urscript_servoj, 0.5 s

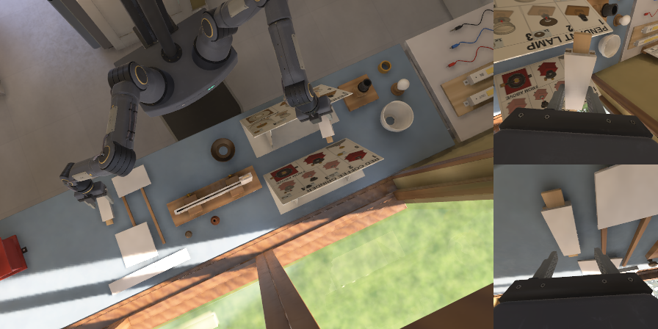R joints 21 60 -73 102 -75 -63 -115, 329 -601 70, 47 -12 -87, 34 94 5, 72. L joints 1 26 12 83 124 -65 2, 582 298 363, 36 36 -86, 33 81 48, 39. Torso joints 587. Base. Camera 704 -101 1520, -12 7 -99, 56 83 0
servoj([0.3599, 1.0529, -1.2765, 1.7760, -1.3114, -1.0978, -2.0127]) # right
rq_move(89) # right
servoj([0.0102, 0.4485, 0.2047, 1.4403, 2.1715, -1.1301, 0.0371]) # left
rq_move(164) # left
set_torso([0.587])
set_base([0.000, 0.000, 0.0000])

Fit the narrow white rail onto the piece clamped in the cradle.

servoj([0.4041, 1.0666, -1.2792, 1.7322, -1.3061, -1.1189, -2.1015]) # right
servoj([0.0096, 0.4487, 0.2043, 1.4412, 2.1699, -1.1292, 0.0390]) # left
rq_move(186) # left
set_torso([0.588])
set_base([0.000, 0.000, 0.0001])
